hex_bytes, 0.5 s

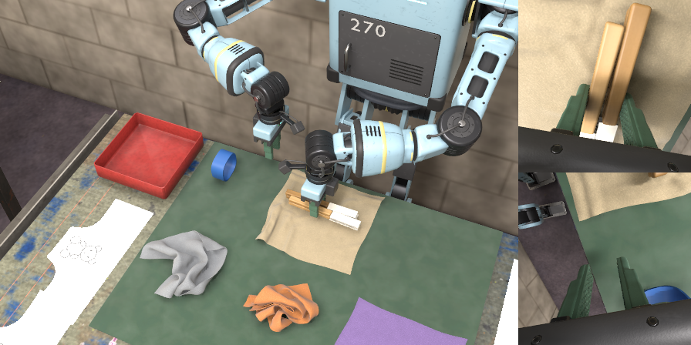R -6 1226 1145, 1 100 0, -46 1 -89, 29. L 105 1276 993, 1 100 1, 45 -1 90, 35. Base. Camera 2158, -3 75 66, 100 3 0

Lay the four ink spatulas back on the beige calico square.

800800800800800800BC081E806895800800800B90800800800
